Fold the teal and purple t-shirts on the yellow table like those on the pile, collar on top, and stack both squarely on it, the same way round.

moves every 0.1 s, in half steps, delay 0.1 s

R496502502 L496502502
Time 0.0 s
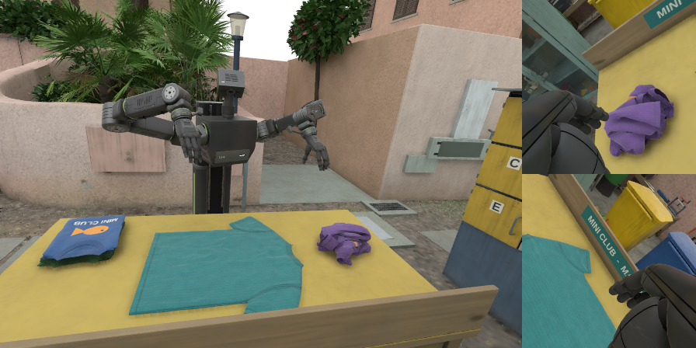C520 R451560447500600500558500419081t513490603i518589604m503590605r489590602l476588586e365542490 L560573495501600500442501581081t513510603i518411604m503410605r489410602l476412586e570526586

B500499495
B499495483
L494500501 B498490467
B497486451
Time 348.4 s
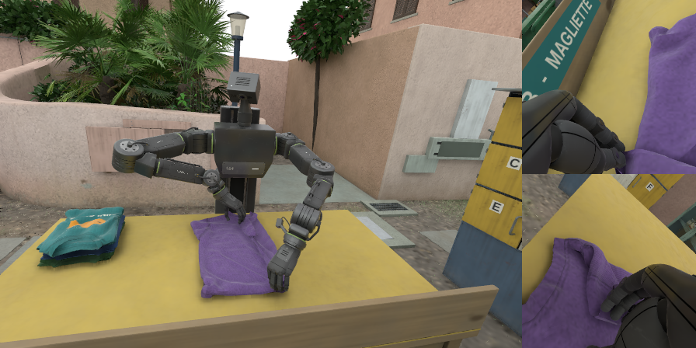C520 R484633480502600500600498495036t513515604i518564605m504563605r490564602l477565592e388569464 L522631389498600499561502579000t513465605i519456606m504461606r490462602l477460592e561576478

hold
L496500507i497519491
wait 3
L496498507
hold
hold
L496500507t503474487i499515493m500506496r499497501l499498500
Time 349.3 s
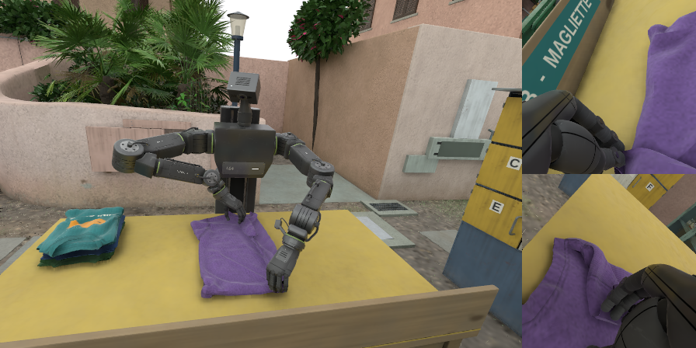C520 R484633480502600500600498495036t513515604i518564605m504563605r490564602l477565592e388569464 L522632389499600499561502579000t513465605i518455606m504461606r490462602l477460592e561577478

L495506509t501493496i500501498m499493499r499488501l498490501
L492508506t501514500i501486500m499478502r499479501l498479501
L487506503t500521500i502483500m500477500r500481500l500480500
L481500498t499525500i501483498m500480499r501488499
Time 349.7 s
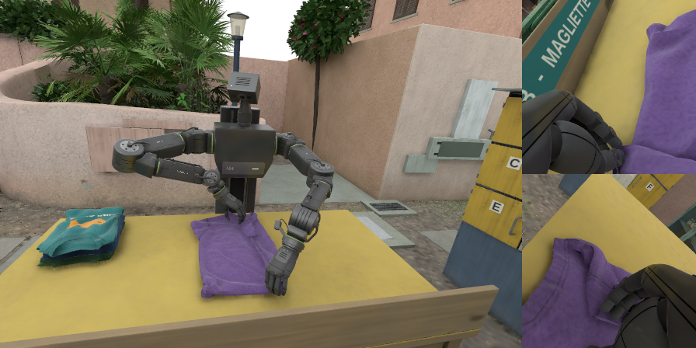C520 R484633480502600500600498495036t513515604i518564605m504563605r490564602l477565592e388569464 L521633389499600499561502579007t514468604i517449606m503449606r489447603l474446593e561577478

L479496493t499513500i500491499m500492499r501493499l501493499
L479490493t500504500i500498500l501496499
L483484496m500501500r500497500
L487476500i500501500
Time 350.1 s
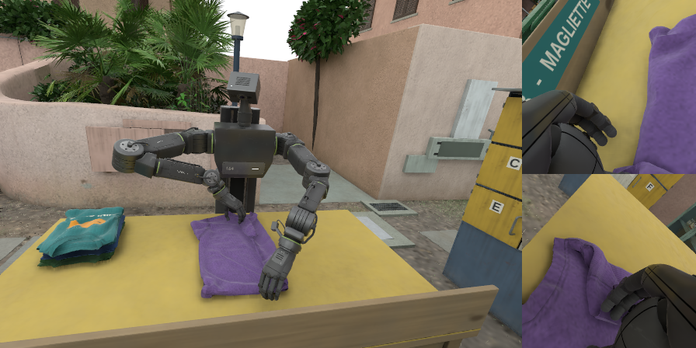C520 R484633480502600500600498495036t513515604i518564605m504563605r490564602l477565592e388569464 L518632387499600499561502579037t513485605i518436606m503436605r490437602l476435592e556577476

L491472505l501499500
L497468510498502499500
L503468515e506488499
L506468521498504499500e514486499
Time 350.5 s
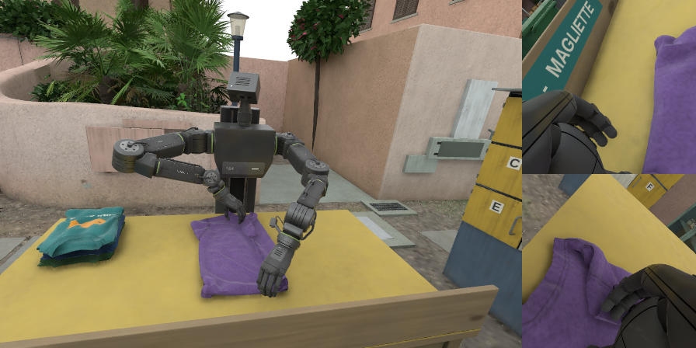C520 R484633480502600500600498496036t513515604i518564605m504563605r490564602l477565592e388569464 L518628387499600498561502579035t513485605i518437605m503437605r489436602l477434592e556575476

L511470525500504500500
L513472529500504500500
L514474530501504498500
L514478530501504498500
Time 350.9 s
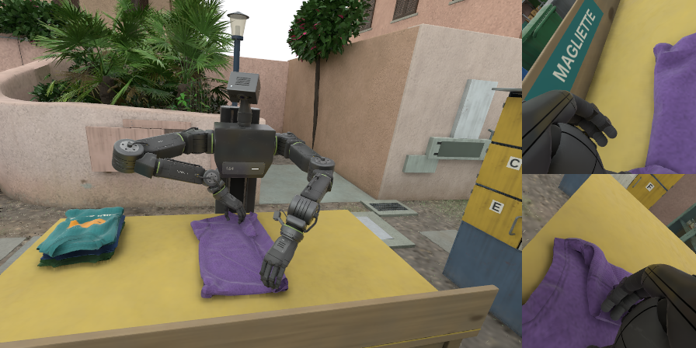C520 R484633480502600500600498495036t513515604i518564605m504563605r490564602l477565592e388569464 L520624389499600498563502578035t513485605i518437605m503437605r489436602l477434592e561572477

L515480528
L515482528500504500500
L515484528500504500500
L517486527500504500500
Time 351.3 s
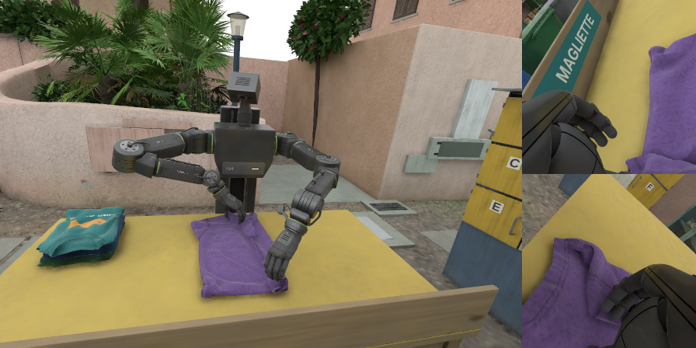C520 R484633480502600500600498495036t513515604i518564605m504563605r490564602l477565592e388569464 L522621393499600498564502576035t513485605i518437605m503437605r489436602l477434592e566570479

L515486526500504500500
L515488526
L515488526500504500500
L514490524
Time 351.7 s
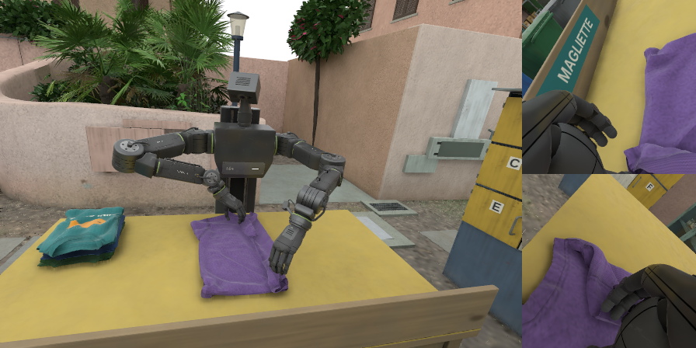C520 R484633480502600500600498495036t513515604i518564605m504563605r490564602l477565592e388569464 L526619397499600498566502575035t513485605i518437605m503437605r489436602l477434592e573569482

L515492523
L513494521501502498500
L512496520
L507498516500502500500
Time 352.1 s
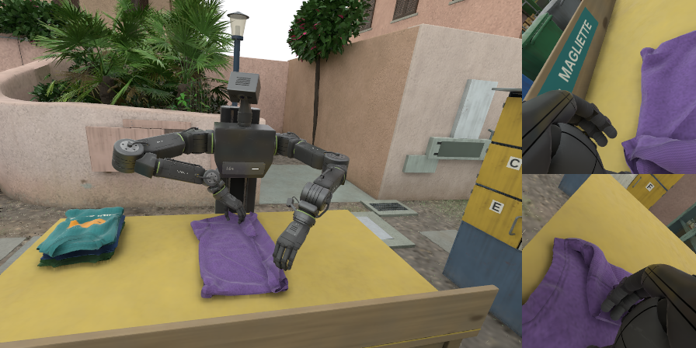C520 R484633480502600500600498495036t513515604i518564605m504563605r490564602l477565592e388569464 L528618400499600499567502574035t513485605i518437605m503437605r489436602l477434592e576568485

hold
hold
hold
hold
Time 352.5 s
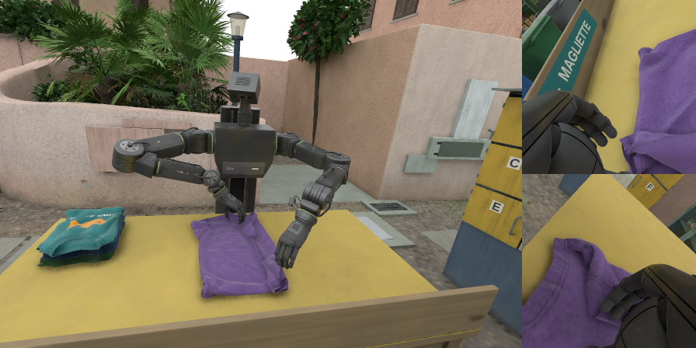C520 R484633480502600500600498495036t513515604i518564605m504563605r490564602l477565592e388569464 L529618400499600498567502574035t513485605i518437605m503437605r489436602l477434592e577568485

hold
hold
hold
L495498506
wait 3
R496500505m500499500 L498500509t500499500r500501500
R498490493t500501500i500498500m500498500r500495500l500496500 L503496528501504498500t500498500r500503500l500504500
R501478477502500501500t501509499i500496500r500494500l500495500 L505494551501506498500t500491499i500504500m500502500
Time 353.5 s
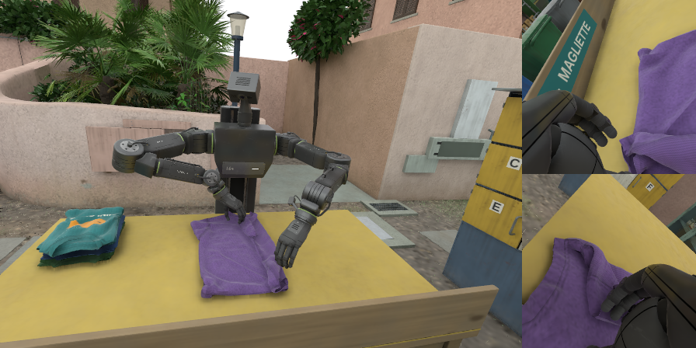C520 R484633480502600500600498496036t513515604i518564605m504563605r490564602l477565592e388568464 L529617401499600498568502574035t513485605i518437605m503437605r489437602l477434592e577568485

R499468455t500502500i500499500m500498500r500498500l500498500 L500490575501510498500t500498500i500502500l500502500
R496464432500504500500t500504500i500498500m500498500r500497500l500497500 L492490592500512500500t500494499i500503500r500501500l500501500e552496540
R491460410500504500500t501516496i500491498m500494498r500496500l500496500 L479490604500514500500t501484496i500508498m500505499
R484460394500506500500t500502500i500498500m500499500r500501500l501500500 L464492616500514500500t500497500i500501500m500501500
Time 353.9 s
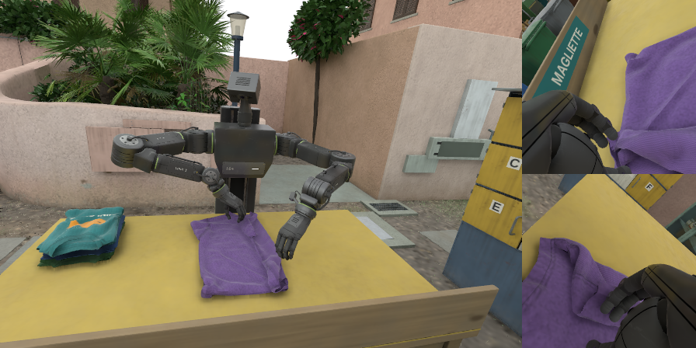C520 R484629475501600501600499496029t513519604i518561605m504561605r490560602l477561592e387563465 L530616410499600498571502571028t513480604i518439605m503439605r490439602l477438592e584567490

R478462378500506500500t501514497i500492499m500495499r500502500l500502500 L446494619501516498500t500505501
R476468369498508499500t499491502i500504501m500502501e512468495 L431500622503516500500m500499501
R474472362498508499500l500501500e517482488 L417502623503518500500
R469478355498508499500e525494482 L407506625503518500500
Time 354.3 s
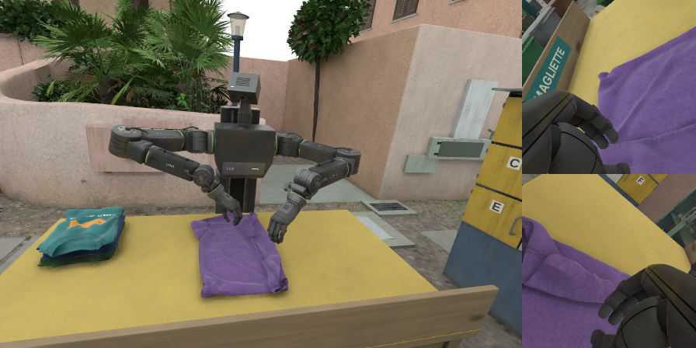C520 R482623457501600501600499493013t514530602i518554604m504557605r489560602l477561592e385556467 L523615427499600498576502565025t513478604i518441605m503440605r490440602l477438592e591565497

R468482354500508500500 L401506626502518501500
R471486356 L395510624502518501500
R476492363500506500500 L389510619502518501500
R480498370 L384512612503516500500e464510462
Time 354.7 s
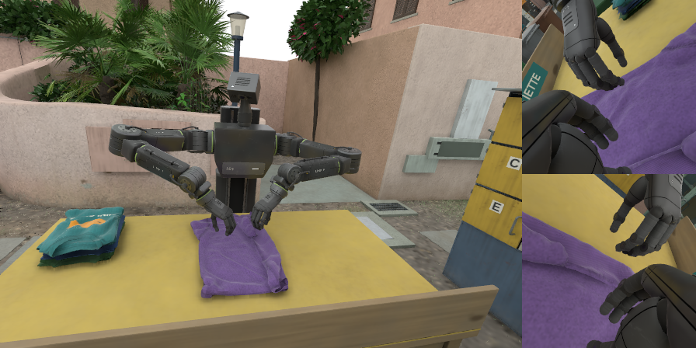C520 R478619434502600501599498489027t513520604i518559605m504559605r489560602l477561592e386556466 L509615446499600498582502558028t513481604i518441605m503440605r490440602l477438592e591565497

R487504378497506500500 L374514599503514500500
R492508384e579524451 L367516585503512500500
R496510395497506500500 L362518573500512500500
R498512405 L361518562500510500500
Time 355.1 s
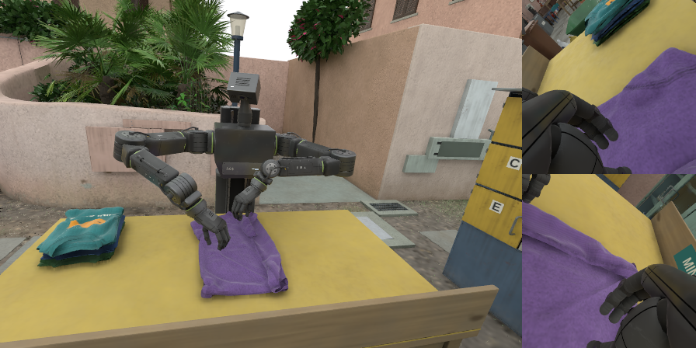C520 R476619411502600501599498486027t513520604i518559605m504559605r489560602l477561592e394561460 L488618463499600499586501550028t513481604i518441605m503440605r490440602l477438592e577567485

R501514420 L366520550500508500500
R504514433500502500500 L373520540
R505516447 L381522531
R504516457 L388522522499502502500
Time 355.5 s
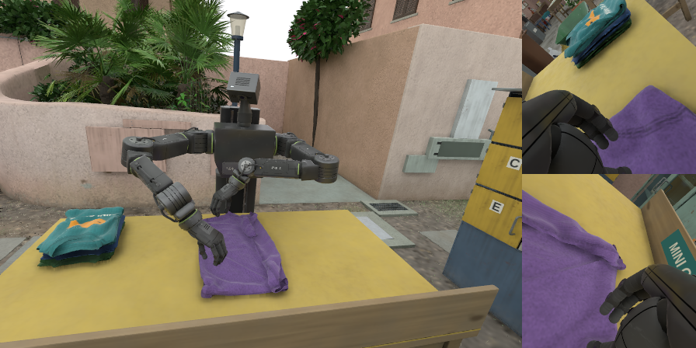C520 R476620398502600501599498484027t513520604i518559605m504559605r489560602l477561592e403564456 L467620470500600499588501547028t513481604i518441605m503440605r490440602l477438592e558571476

R504516467 L400524514e427524484
R503514477 L413522508e441518490
R501510486 L439516504
hold
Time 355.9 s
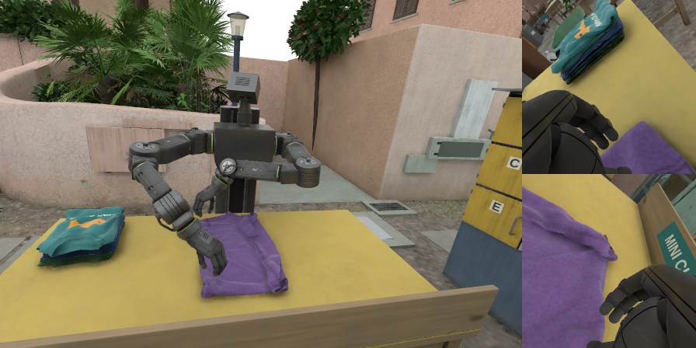C520 R477622392502600501599498484027t513520604i518559605m504559605r489560602l477561592e407566454 L454623472499600499589501546028t513481604i518441605m503440605r490440602l477438592e546573474

hold
hold
hold
hold
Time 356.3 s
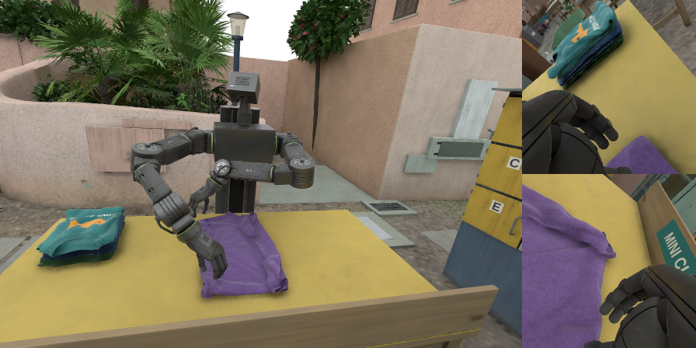C520 R478623391502600501599498484027t513520604i518559605m504559605r489560602l477561592e409567454 L450624472499600499589501546028t513481604i518441605m503440605r490440602l477438592e542574473

hold
hold
R497500500 L497504500
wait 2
R497500503
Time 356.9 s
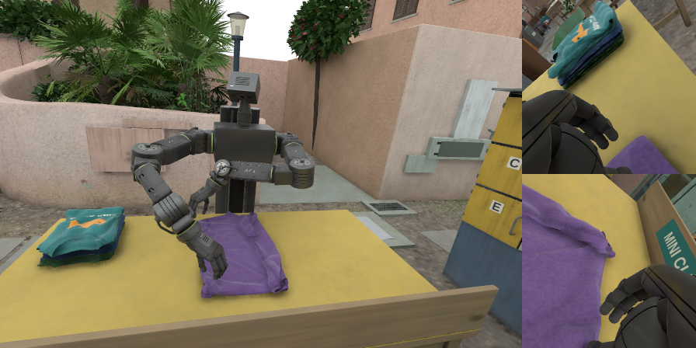C520 R478623391502600501599498484027t513520604i518559605m504559605r489560602l477561592e409567454 L450624472499600499589501546028t513481604i518441605m503440605r490440602l477438592e542574473

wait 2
R497502500500496500500t500503500m500499500r500499500l500499500 L496504502
R497504497500492500500t501511498i500495499m500497499 L495506503
R498510493497486500500t500504500i500499500m500499500 L492510504
R498516493497482500500t500498500r500499500 L490516502502500501500
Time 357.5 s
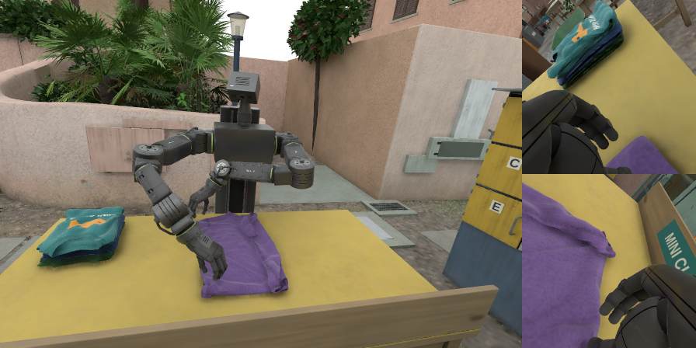C520 R478623390502600501599498486020t513525604i518557605m504558605r490559602l477561592e410567454 L449625472499600499589502546028t513481604i518441605m503440605r490440602l477438592e542574473

R496524492497480500500i500501501 L490522502
R497532495500478500500 L490528502
R497538497500480500500 L492534504
R499542502500480500500 L493538502
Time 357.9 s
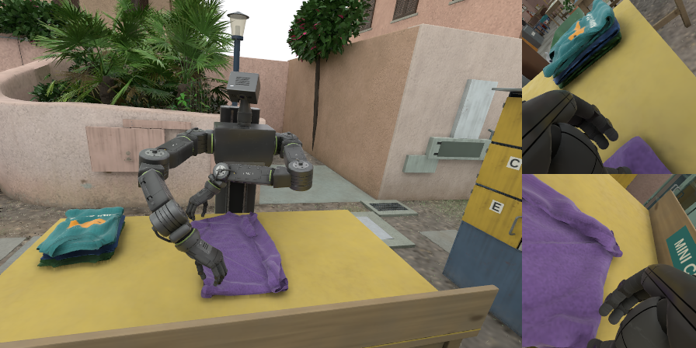C520 R478627388502600500600498497024t513521604i518558606m504558605r490558602l477560592e415570452 L448628472498600499589502546028t513481604i518441605m503440605r490440602l477438592e541577474

R498542506500482500500 L495542503
R496540507500486500500 L496540502
R497530510 L496530502
hold
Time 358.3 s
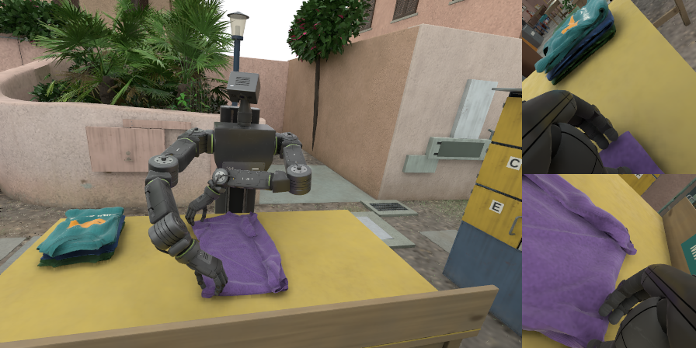C520 R478634387502600501600498507025t513521604i518558606m504558605r490558602l477560592e425576452 L448634472498600499589502546028t513481604i518441605m503440605r490440602l477438592e541581474

hold
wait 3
L499504502
R495502512
R495504512 L497506503
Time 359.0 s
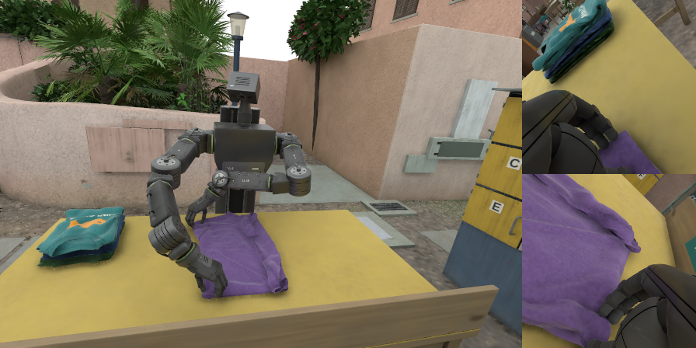C520 R478635387502600501600498507025t513521604i518558606m504558605r490558602l477560592e425577452 L448635472498600499589502546028t513481604i518441605m503440605r490440602l477438592e541582475

R497506513 L497508503
R497506513 L497510503
R497506513 L499510502
R496506515 L499510502
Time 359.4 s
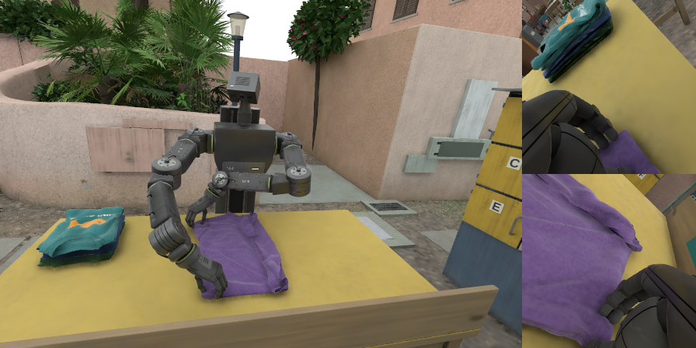C520 R478636387502600501600498507025t513521604i518558606m504558605r490558602l477560592e426578452 L448636472498600499589502546028t513481604i518441605m503440605r490440602l477438592e541583475

R496508515 L497510500
R496508515500498500500 L496510502
R495508512 Lt500501500
Rt500500501
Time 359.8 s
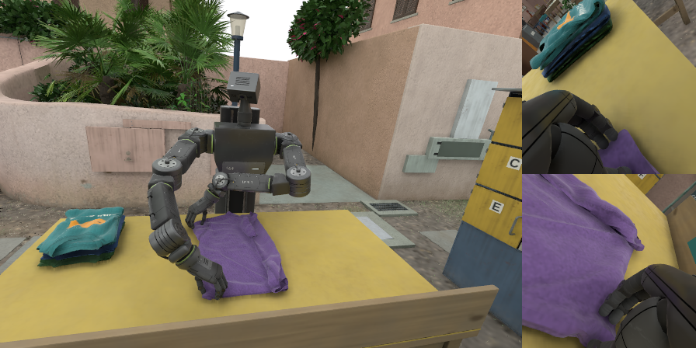C520 R478637387502600501600498508025t513521604i518558606m504558605r490558602l477560592e426578452 L448637472498600499589502546028t513481604i518441605m503440605r490440602l477438592e541583475

hold
hold
Ri500501500
Rt500499500
hold
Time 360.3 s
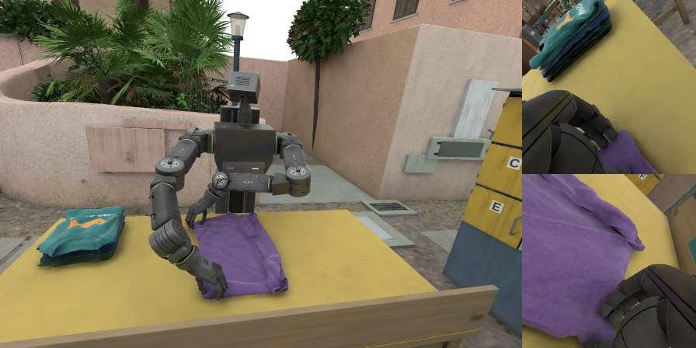C520 R478637387502600501600498508024t513521605i518558605m504558605r490558602l477560592e428578452 L448637472498600499589502546028t512481604i518441605m503440605r490440602l477438592e540583475

hold
R496504515t500505500i500495500m500495500r500495500l500495500 L499506502t501496500i500504500m500505499r500505500l500505500
R499504514 L502506501m500505500
Rr500495500l500495500 L505508504i500504500m500505500r500505500l500505500
R501506514t500505500i500494500m500495500r500495500l500495500 L505508504t500496500i500504500m500504500r500505500l500505500
R501504514t500505500m500495500r500495500l500495500 L505506507500502500500t500496500i500504500m500505500r500505500l500505500
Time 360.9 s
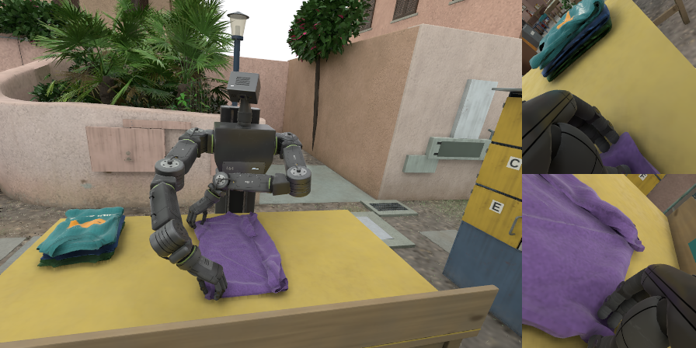C520 R479637387502600501600498508015t513526605i518553606m504553605r490552602l477554592e428578452 L449637472498600499589502546020t513478604i518445605m503445605r490445602l477444592e541583475

R501504514t500505500i500494500r500495500l500495500 L505506507i500505500m500505500r500506500l500505500
R501506514t500506500i500494500m500495500r500495500l500494500 L506508505t500497500i500505500m500505500r500506500l500505500
R501506514t500506499i500493499m500495500r500495500l500494500 L505508504t500497500i500505500m500505500r500506500l500505500
R503506515t500507499i500493499m500495500r500495500l500494500 L505508504t500497501i500505500m500505500r500506500l500505500
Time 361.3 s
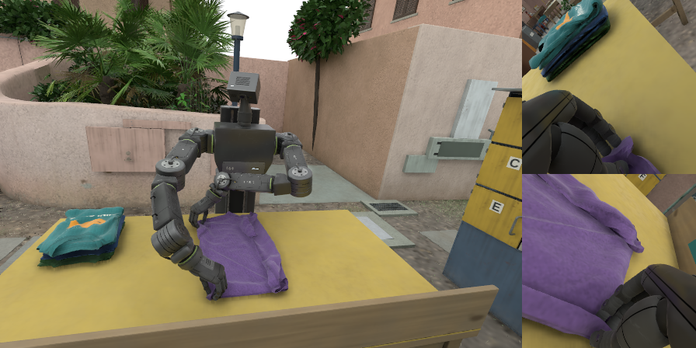C520 R480637387502600501600498508006t513530605i518549606m504548605r489547602l477549592e429578452 L449637473498600499589502546011t512474604i518450605m503450605r489451603l477449592e542583475

R501504514t500507500i500493499m500495500r500495500l500494500 L506508505t500497501i500505500m500505500r500506500l500505500
R500504516t501506500i499494499m500495500r500495500l500494500 Lt500497501i500506500m500506500r500506499l500505500
R499506514t501502499i499494499m500494500r500495500 L503508503t500495500i500506499m500506499r500506499l500505500
Ri499493498m500493499 Lt500494500i500507499m500507499l500505500
